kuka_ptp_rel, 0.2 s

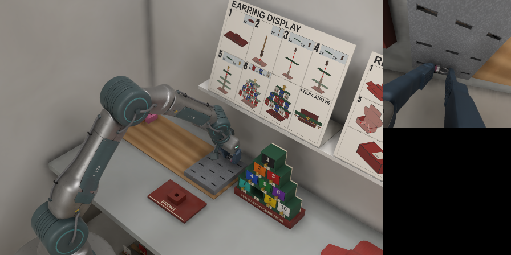R joints 9 31 99 23 28 -29, 687 -60 45, 43 11 -90, -4 99 11, 28. Torso joints 26. Base. Camera -416 -935 1277, 57 54 -62, 69 -72 0

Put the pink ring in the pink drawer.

PTP_REL {A1 0.00, A2 0.04, A3 -0.07, A4 -0.03, A5 0.09, A6 0.07}
GRIP(22.3)
